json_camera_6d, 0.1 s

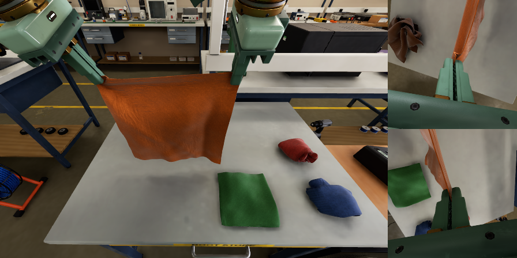R 87 -108 306, 0 49 87, 0 -87 49, 2. L -203 -110 307, 22 46 86, 0 88 -47, 2. Base. Head 0 43. Camera 1268, 0 -73 -68
{"right": {"position": [0.087, -0.108, 0.306], "rotation": [-1.000, -0.002, 0.003, 0.004, -0.873, 0.487], "gripper": 0.002}, "left": {"position": [-0.203, -0.110, 0.307], "rotation": [0.976, -0.103, -0.192, -0.001, 0.881, -0.473], "gripper": 0.002}, "base": [0.000, 0.000, 0.000], "head": [0.000, 0.752]}

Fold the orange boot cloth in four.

{"right": {"position": [0.087, -0.103, 0.315], "rotation": [-1.000, -0.002, 0.003, 0.003, -0.873, 0.487], "gripper": 0.000}, "left": {"position": [-0.205, -0.102, 0.318], "rotation": [0.937, -0.166, -0.309, 0.000, 0.881, -0.473], "gripper": 0.000}, "base": [0.000, 0.000, 0.000], "head": [0.000, 0.753]}
